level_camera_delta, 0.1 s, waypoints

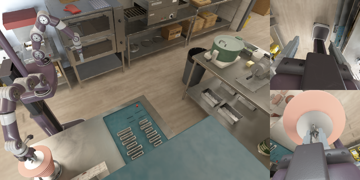R -670 1076 367, -2 100 1, -100 -2 -5, 24. L -529 976 1302, 0 100 0, 34 0 -94, 94. Base. Camera 1398, 0 75 67, 100 0 0

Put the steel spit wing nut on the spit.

R501505500500500500528 L500500499 B500499500
